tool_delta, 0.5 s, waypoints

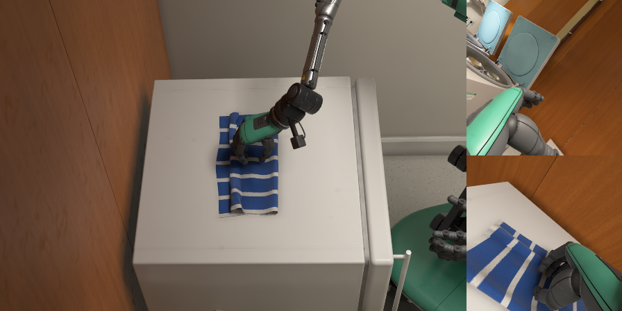R -42 1490 1092, -8 100 -1, -100 -8 -2, 25, tips 15 27 125, 21 67 126, 4 67 126, -13 67 122, -28 69 109. L 329 1286 784, -89 -2 45, 43 27 86, 96, tips 15 12 123, 21 -106 124, 4 -106 125, -13 -107 122, -28 -104 102. Camera 1518, -5 80 59, 100 6 0

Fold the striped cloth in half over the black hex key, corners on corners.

R500499514500500500499t500500500i500499500r500500500l500501500 L500500500
